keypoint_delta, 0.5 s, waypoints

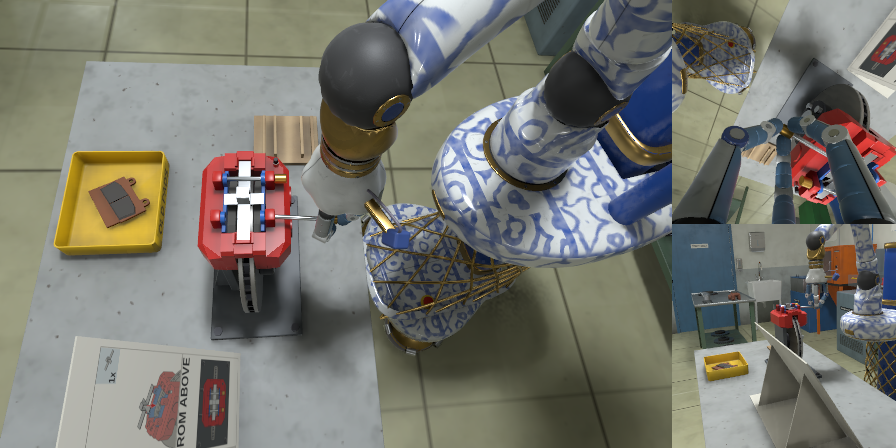R 50 481 222, 0 100 0, -100 0 -7, 10, tips 0 -10 147, 12 7 146, -13 7 147. Base. Camera 754, 10 91 40, 99 -11 0

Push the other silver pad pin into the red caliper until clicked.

R490493501490500499510500501t500506497i494498498m505498498 B500500500
